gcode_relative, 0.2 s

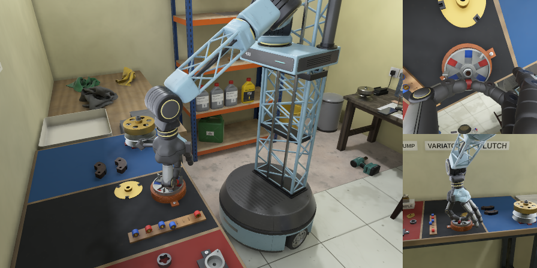R 810 321 47, -8 -5 -100, -69 -72 9, 7, tips 0 -18 158, 30 100 173, 0 12 161, -30 100 173. Camera 1139 996 616, -48 -74 -47, -83 55 -2

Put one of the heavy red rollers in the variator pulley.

G91 G1 X0.4 Y0.9 Z-0.4 A-1.0 B1.1 C0.0 S0.0
